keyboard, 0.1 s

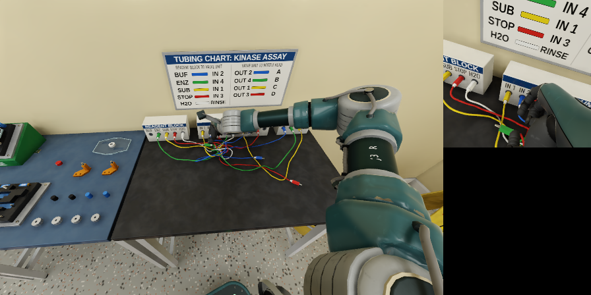R -55 492 532, -40 92 4, 0 -4 100, 14, tips 17 26 106, 17 67 108, 6 44 74, -10 41 64, -22 40 57. Base. Head -24 46. Camera 596, 0 72 69, 100 0 0

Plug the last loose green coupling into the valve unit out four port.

> d1 x1
